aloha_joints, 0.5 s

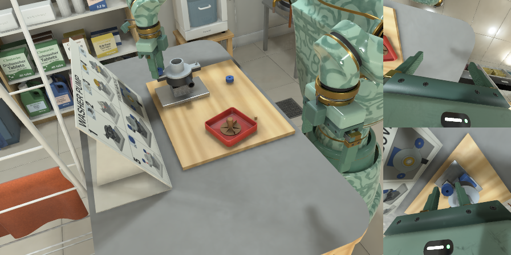R joints 121 21 -106 67 -104 107 43, 618 -151 122, -1 1 -100, -56 -83 0, 38. L joints 154 77 -120 122 154 -126 89, 392 365 169, 0 0 -100, 0 100 0, 110. Torso joints 230. Base. Camera 736 750 658, -16 -74 -66, -94 31 -11
[2.680, 1.345, -2.092, 2.130, 2.692, -2.207, 1.550, 1.00, 2.104, 0.370, -1.852, 1.166, -1.823, 1.864, 0.756, 0.35, 0.230, 0.000, 0.000, 0.000]

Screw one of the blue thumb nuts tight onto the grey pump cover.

[2.680, 1.345, -2.092, 2.130, 2.692, -2.207, 1.550, 1.00, 2.131, 0.362, -1.905, 1.171, -1.766, 1.823, -0.315, 0.35, 0.230, 0.000, 0.000, 0.000]
